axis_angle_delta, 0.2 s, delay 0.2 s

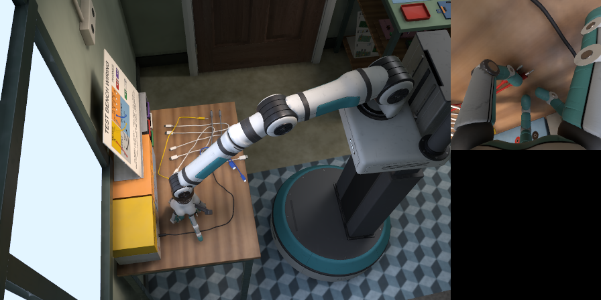R 712 143 786, -1 1 -100, 100 5 0, 33, tips 0 -23 130, 113 -36 129, 15 20 133, -15 20 133, -111 -36 131. Base. Camera 628 781 2360, -5 -49 -87, -99 11 0

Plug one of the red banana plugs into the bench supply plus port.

position: -0.3 0.0 -0.7; rotation: -0.46 -0.88 0.10 0.1; gripper: 2.2; thumb: 0.0 0.2 0.3; index: 0.0 0.0 0.0; middle: -0.5 -0.7 0.0; ring: 0.5 -0.6 0.0; little: -0.2 -0.1 -0.2
base: 0.0 0.0 0.0
